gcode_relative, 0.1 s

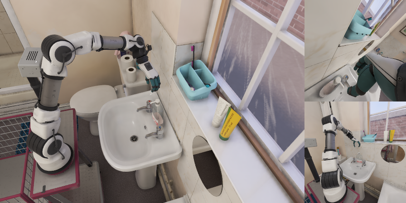R 831 70 1105, 1 -3 -100, 38 -92 3, 55, tips 15 12 125, 21 82 125, 4 82 125, -12 83 122. Camera 579 -745 1858, 21 66 -72, 96 -28 1

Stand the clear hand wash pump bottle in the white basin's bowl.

G91 G1 X7.2 Y-2.7 Z-17.6 A-0.1 B-0.1 C-0.9 S55.5
